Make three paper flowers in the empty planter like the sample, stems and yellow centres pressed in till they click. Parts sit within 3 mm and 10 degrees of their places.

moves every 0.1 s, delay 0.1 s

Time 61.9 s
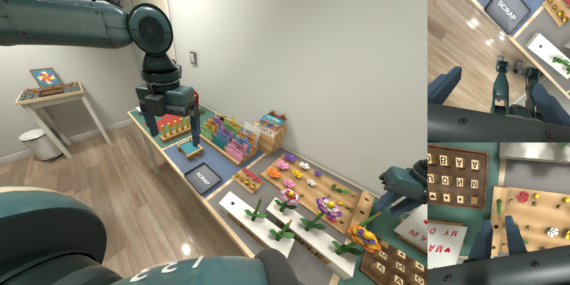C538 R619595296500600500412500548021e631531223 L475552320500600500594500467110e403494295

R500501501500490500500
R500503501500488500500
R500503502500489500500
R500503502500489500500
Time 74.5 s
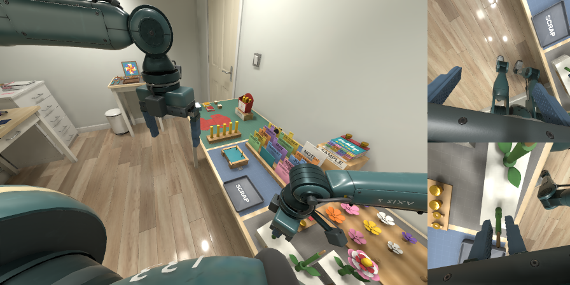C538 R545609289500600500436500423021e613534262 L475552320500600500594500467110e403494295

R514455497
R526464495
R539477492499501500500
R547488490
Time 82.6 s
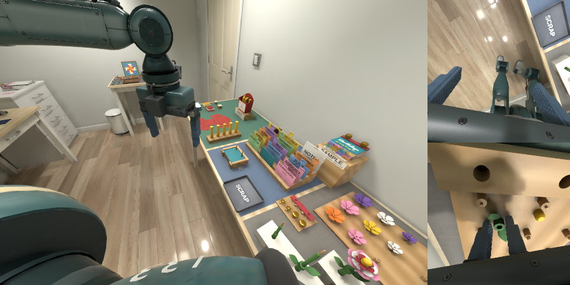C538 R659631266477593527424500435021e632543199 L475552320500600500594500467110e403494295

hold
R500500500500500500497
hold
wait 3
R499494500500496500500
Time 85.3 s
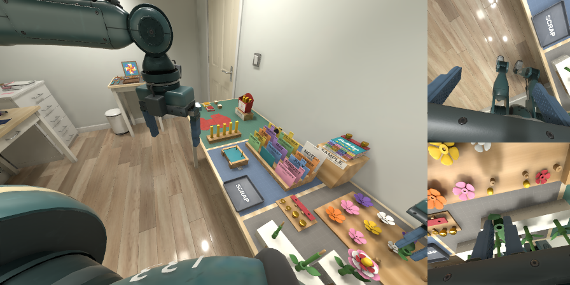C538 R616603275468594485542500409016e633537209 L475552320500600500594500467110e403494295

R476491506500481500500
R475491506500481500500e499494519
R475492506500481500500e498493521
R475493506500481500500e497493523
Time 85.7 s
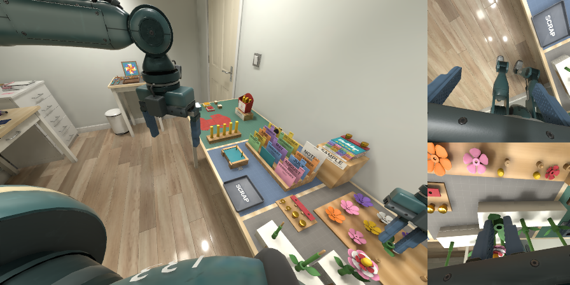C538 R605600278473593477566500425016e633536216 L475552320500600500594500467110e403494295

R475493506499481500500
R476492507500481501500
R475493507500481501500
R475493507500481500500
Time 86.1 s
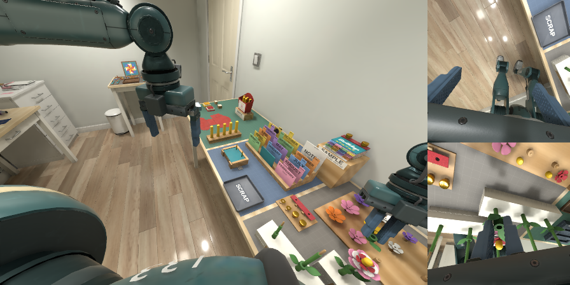C538 R596596280480593470583500444016e631533226 L475552320500600500594500467110e403494295

R475494507500481500500
R476494507500481500500
R475494507500481500500
R475495507500481500500
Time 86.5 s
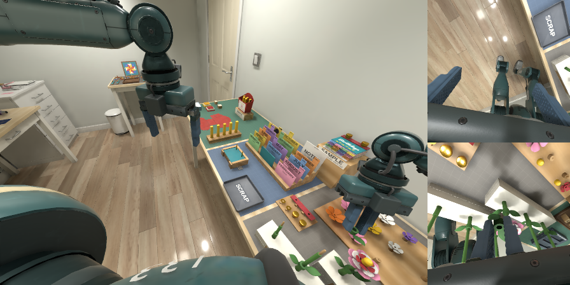C538 R583593283491593466596500473016e628532237 L475552320500600500594500467110e403494295

R475495507500481501500
R475495508500481501500e485493527
R475496508500481500500
R475496508500481500500
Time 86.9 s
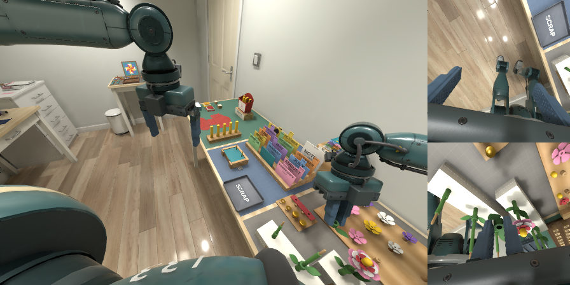C538 R572591287501593464600500502016e622530249 L475552320500600500594500467110e403494295

R475496508500481500500
R476497509500481500500
R475498509500481500500
R475498508500481500500
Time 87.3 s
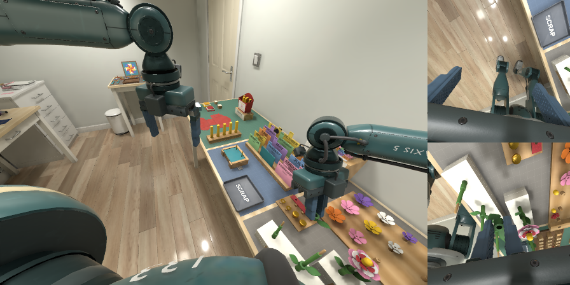C538 R562590290511593466595500530016e614528260 L475552320500600500594500467110e403494295

R475499508500481501500
R476500509500481501500
R477501509500481500500e477497519
R480501507500481500500e477496517
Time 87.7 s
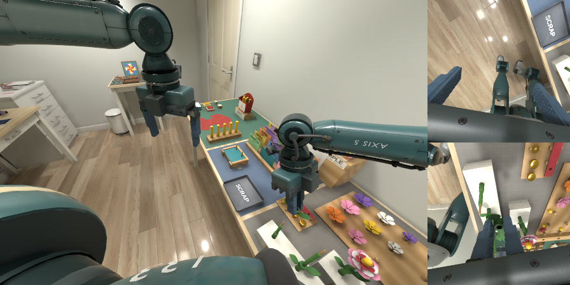C538 R551589294520593470583500556016e605528270 L475552320500600500594500467110e403494295

R483502506500482500500
R488504505500486500500
R492505503500491500500
hold
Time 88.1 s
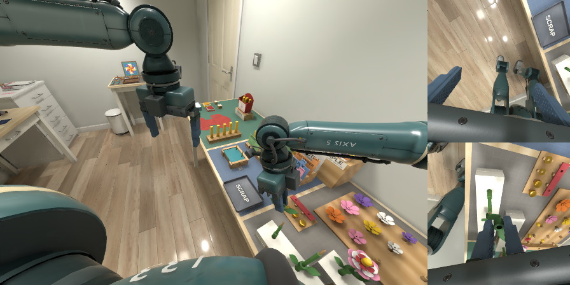C538 R544591296527593475568500574016e596528276 L475552320500600500594500467110e403494295

R499501500
hold
hold
R501501495
R502503490
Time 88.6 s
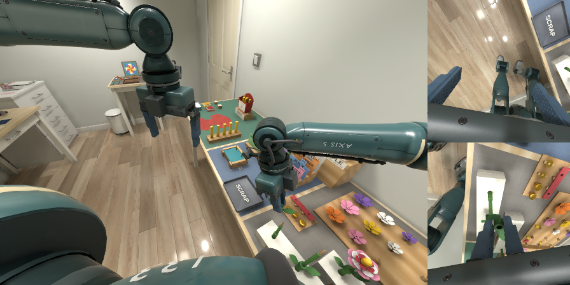C538 R544592296527593476566500575016e595528276 L475552320500600500594500467110e403494295

R503505487
R503506486
R502506489
R501506493
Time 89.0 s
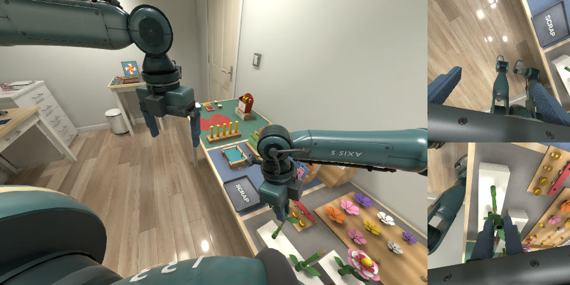C538 R545594290527593476566500575016e598529275 L475552320500600500594500467110e403494295

R500504496
R500503499
R500505500
R500508500
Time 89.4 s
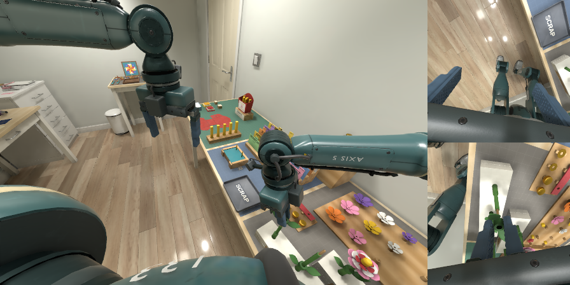C538 R545595289527593476566500575016e599530274 L475552320500600500595500467110e403494295

R500510500
R500510500
R500508500
R500506500
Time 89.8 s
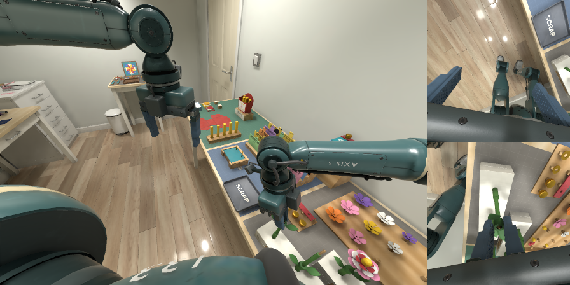C538 R545600289527593476566500575016e598532275 L475552320500600500594500467110e403494295

R500504500
hold
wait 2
R500501500
R500502500
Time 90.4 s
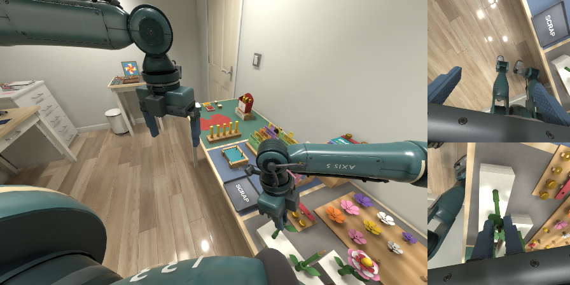C538 R545601289527593476566500575016e598533275 L475552320500600500594500467110e403494295

R500504500
R500505500
hold
hold
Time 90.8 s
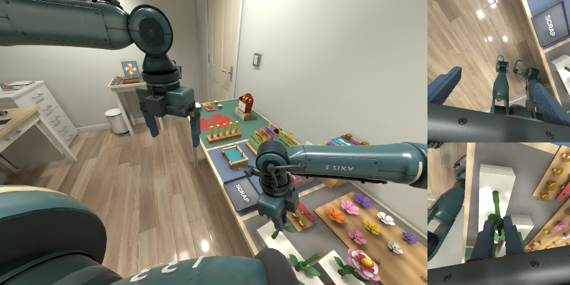C538 R545602289527593476566500575016e598534275 L475552320500600500594500467110e403494295

hold
R500508500
R500517500
R500522499
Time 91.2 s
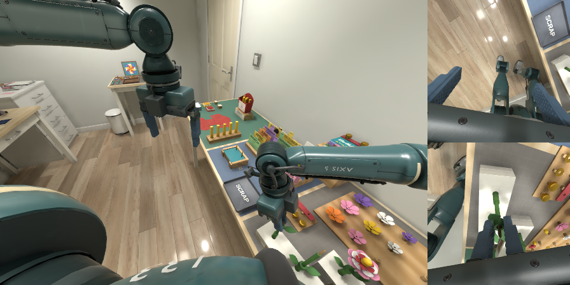C538 R545604289527593476566500575016e598535275 L475552320500600500594500467110e403494295

R500522500
R500518500
R500512500
hold
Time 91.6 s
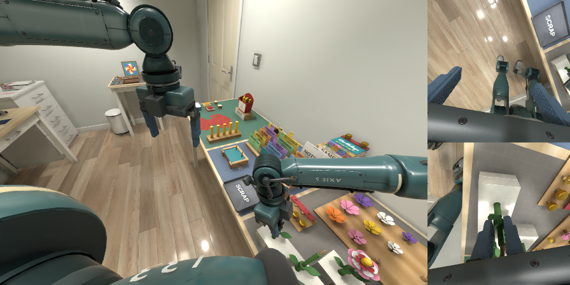C538 R545613289527593476566500575016e597540276 L475552320500600500594500467110e403494295

hold
hold
R500500500500500500509
hold
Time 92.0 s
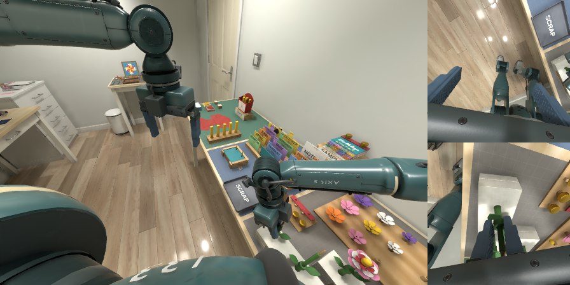C538 R545614289527593476566500575017e597541276 L475552320500600500594500467110e403494295

hold
hold
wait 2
R500488500
R500474500500501500500
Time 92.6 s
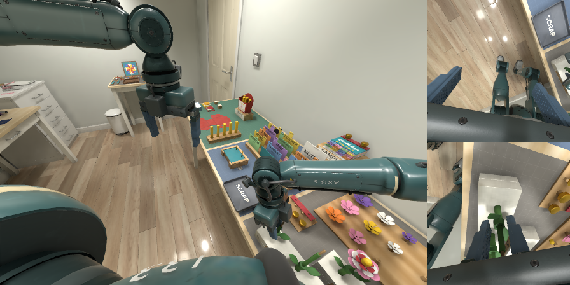C538 R545614289527593476566500575026e597541276 L475552320500600500594500467110e403494295

R500463501502507501500e508476494
R502457501503513503537
R508457502503517503500
R517463505503519503500
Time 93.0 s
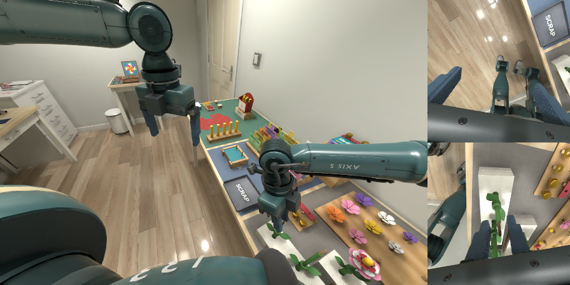C538 R546599289523594476573500568031e601531273 L475551319500600500594499467110e403493295

R528476509503519502500
R537488511503519502500
R542500512504519502500
R544509513504518502500
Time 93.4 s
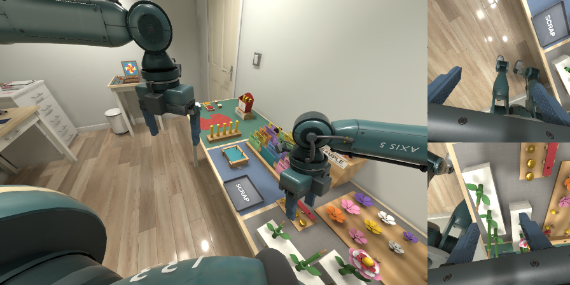C538 R557587293512596476589500545063e611527263 L475551320500600500594499467110e403493295

R544516513504518501500e521507474
R544519513504519501500e516507478
R543521513504519500500
R542523513505518500500
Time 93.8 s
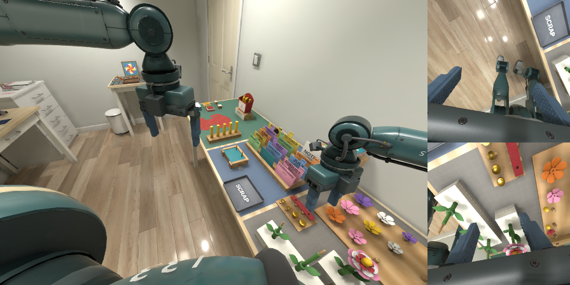C538 R573593298504598479598501522063e621531252 L475552320500600500594500467110e403494295

R541524513505518500500
R540525512505519499500
R540525512505519499500
R541525513505518499500
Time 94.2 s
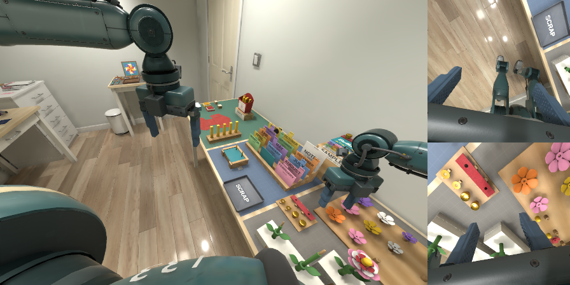C538 R593604304498599486600500490063e625536245 L475552320500600500594500467110e403494295

R542524513505518498500
R542523513504519498500
R541521513504519498500
R539518513505518498500
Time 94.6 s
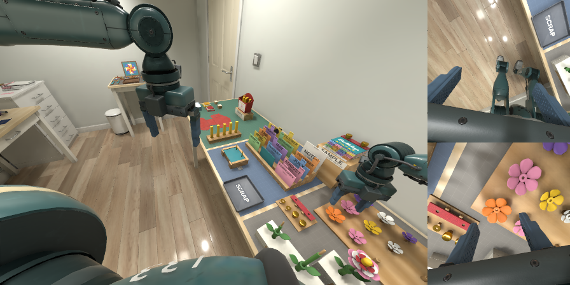C538 R609613309497600492594500467063e626541242 L475552320500600500594500467110e403494295

R532512511505518497500
R523507508504517497500
R512503504502511498500
R504501501
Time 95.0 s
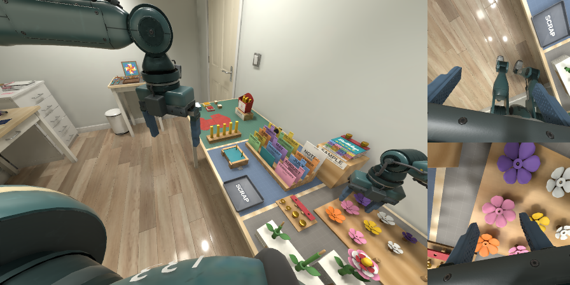C538 R625620314499600499580500440063e626544242 L475552320500600500594500467110e403494295

hold
R500500500
R500502500
R499510500e499501502
R498517501e497502506
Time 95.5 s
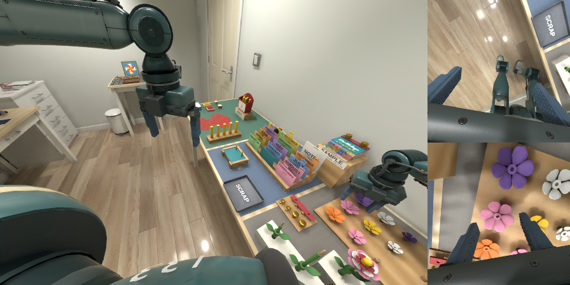C538 R627621314500600500578500437063e626544242 L475552320500600500594500467110e403494295

R498516501e497504505
R499511501e498505502
R500507500
hold
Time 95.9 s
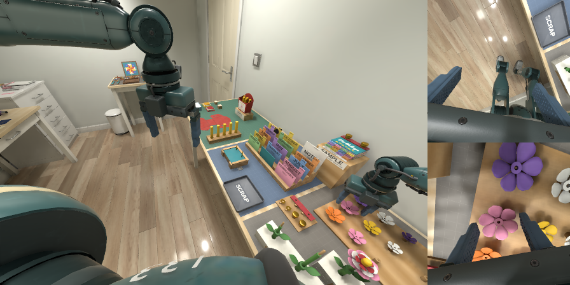C538 R626627315500600500578500437063e625546244 L475552320500600500594500467110e403494295

hold
R500499500500500499497
hold
R500500499500500500497
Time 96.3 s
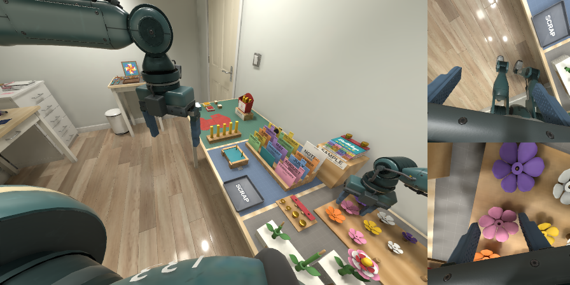C538 R626627315500600500578500437060e625546244 L475552320500600500594500467110e403494295

hold
R500500500500500500497
hold
R500500500500500500497
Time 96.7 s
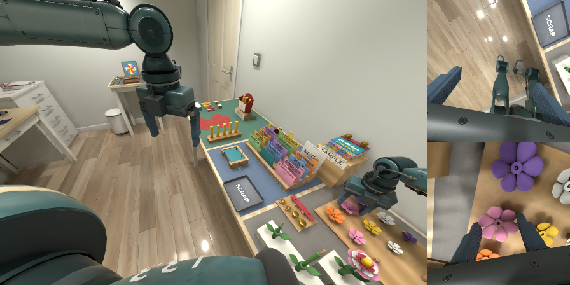C538 R626627315500600500578500437054e625546244 L475552320500600500594500467110e403494295

R500500500
hold
hold
R498489499500501500500
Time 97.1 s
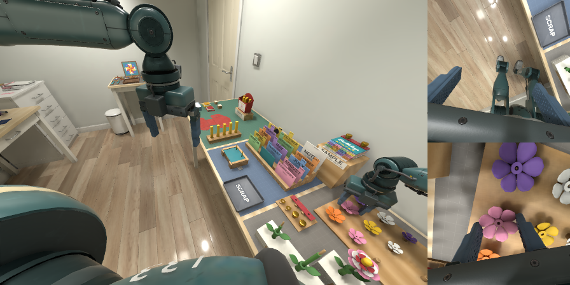C538 R626627315500600500578500437051e625546244 L475552320500600500594500467110e403494295

R494478498500503500500
R483471494500508500500
R470471489500514500500
R461473486500517500500
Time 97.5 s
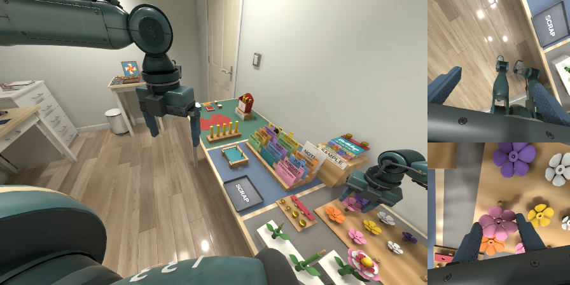C538 R621618313500600500572500431051e626543242 L475552320500600500594500467110e403494295

R456476484500518500500
R454479484500518500500
R453482483500518500500
R452483483499517500500
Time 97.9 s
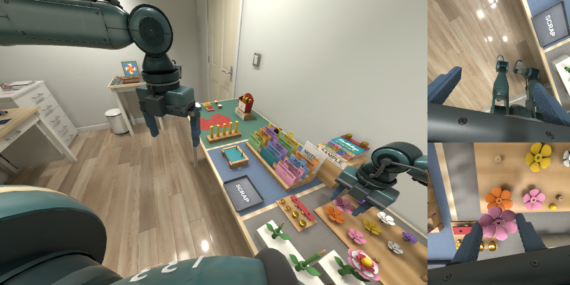C538 R602608306501600501551500414051e628538237 L475552320500600500594500467110e403494295

R451484483499517501500e497490507
R451485483500518501500
R452486483500518500500
R452486483500518500500
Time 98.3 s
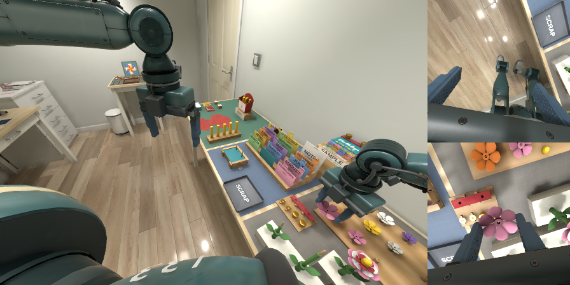C538 R581601298500600500528500404051e627534239 L475552320500600500594500467110e403494295

R452485483500518500500
R453485483500518500500
R456485484500517500500
R465487487500510501500e486490520
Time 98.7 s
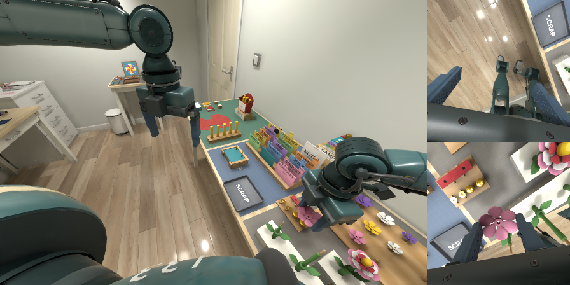C538 R561595291501600501502501400051e623531248 L475552320500600500594500467110e403494295

R475490491500504501500e488490515
R487495496
R495498499
hold
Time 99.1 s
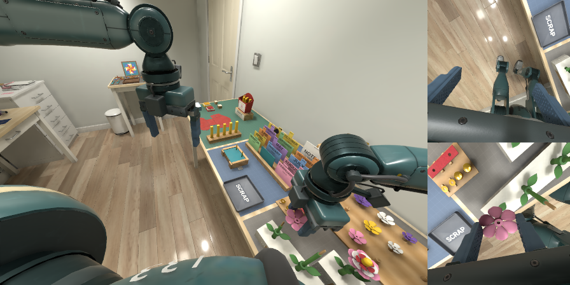C538 R552591287500600501496501400051e618528254 L475552320500600500594500467110e403494295

hold
R496502501
R492504502
R489505503
R489506503
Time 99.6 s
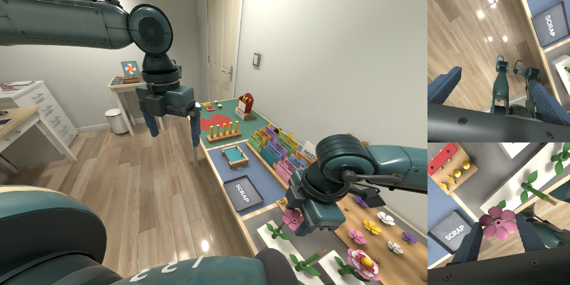C538 R550592288500600500496500400051e617528256 L475552320500600500594500467110e403494295

R491507502
R494506501
R497503501
R499502500
